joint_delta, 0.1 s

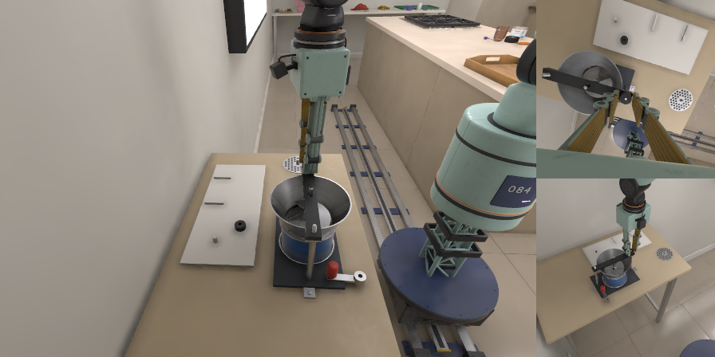R joints 69 31 110 0 38 -168, 282 -661 186, 1 -1 -100, -99 -15 0, 34. Torso joints 151. Camera 810 -715 527, -80 -6 -60, -6 100 -2

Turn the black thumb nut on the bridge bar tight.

R500500499500501497500
